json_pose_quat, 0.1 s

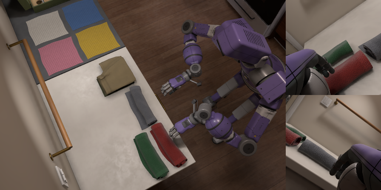R 462 -169 831, 57 2 -82, 82 -1 57, 39, tips 15 20 124, 21 74 126, 4 75 126, -12 76 122. L 543 82 892, 7 -4 -100, -100 0 -7, 80, tips 15 1 124, 21 -94 126, 4 -94 125, -13 -95 122. Base. Camera 955 455 2415, -20 -39 -90, -89 46 0
{"right": {"position": [0.462, -0.169, 0.831], "rotation": [0.206, 0.675, 0.674, 0.218], "gripper": 0.039, "thumb": [0.015, 0.020, 0.124], "index": [0.021, 0.074, 0.126], "middle": [0.004, 0.075, 0.126], "ring": [-0.012, 0.076, 0.122]}, "left": {"position": [0.543, 0.082, 0.892], "rotation": [0.011, -0.705, 0.708, -0.037], "gripper": 0.080, "thumb": [0.015, 0.001, 0.124], "index": [0.021, -0.094, 0.126], "middle": [0.004, -0.094, 0.125], "ring": [-0.013, -0.095, 0.122]}, "base": [0.000, 0.000, 0.000]}

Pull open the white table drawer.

{"right": {"position": [0.453, -0.175, 0.810], "rotation": [0.253, 0.661, 0.658, 0.255], "gripper": 0.042, "thumb": [0.015, 0.018, 0.125], "index": [0.021, 0.075, 0.126], "middle": [0.004, 0.076, 0.126], "ring": [-0.012, 0.075, 0.122]}, "left": {"position": [0.543, 0.082, 0.893], "index": [0.021, -0.095, 0.125], "ring": [-0.012, -0.094, 0.122]}}
